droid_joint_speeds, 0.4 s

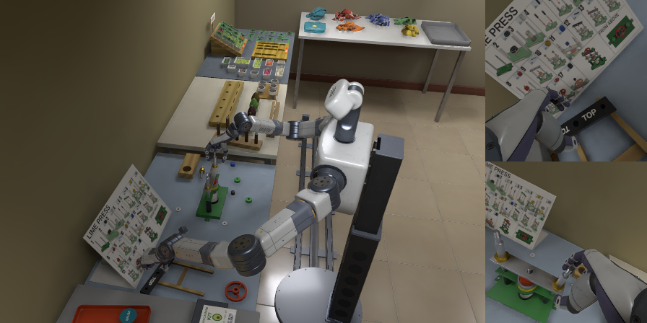R joints 47 33 -42 104 44 -75 41, 605 -109 969, 1 27 -96, 98 18 6, 51, tips 15 14 124, 24 80 125, 6 80 125, -10 40 66, -22 39 59. L joints 73 61 -99 74 78 -29 17, 633 441 823, 0 0 -100, -100 8 0, 59, tips 15 -10 124, 24 -84 125, 6 -84 125, -10 -40 66, -21 -39 60. Torso joints 707. Base. Camera 26 1223 2088, 25 -75 -62, -94 -33 2

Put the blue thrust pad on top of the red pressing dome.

[-0.22, 0.22, -0.01, 0.05, -0.41, 0.03, 0.32, 0.47, 0.000, 0.000, 0.000, 0.000, 0.000, 0.000, 0.000, 0.000, 0.000, 0.000, 0.000, 0.000, 0.001, 0.000, 0.002, 0.00, 0.00, 0.00, 0.00, 0.01, 0.00, -0.01, 0.38, 0.000, 0.000, 0.000, 0.000, 0.000, 0.000, 0.000, 0.000, 0.000, 0.000, 0.000, 0.000, 0.000, 0.000, 0.000, 0.000, 0.000, 0.000, 0.000]
